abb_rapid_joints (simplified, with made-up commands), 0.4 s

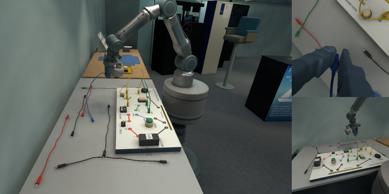R joints -39 27 101 -29 53 9, 519 273 208, 27 -27 -92, -69 61 -38, 10. Torso joints 192. Base. Camera 56 1347 629, 17 -88 -44, -97 -22 7
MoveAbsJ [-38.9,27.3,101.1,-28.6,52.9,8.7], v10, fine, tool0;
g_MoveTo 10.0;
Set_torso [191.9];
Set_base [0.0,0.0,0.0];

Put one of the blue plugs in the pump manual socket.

MoveAbsJ [-49.7,18.8,114.6,-29.0,43.8,37.4], v300, fine, tool0;
g_MoveTo 8.2;
Set_base [0.1,-0.2,0.0];
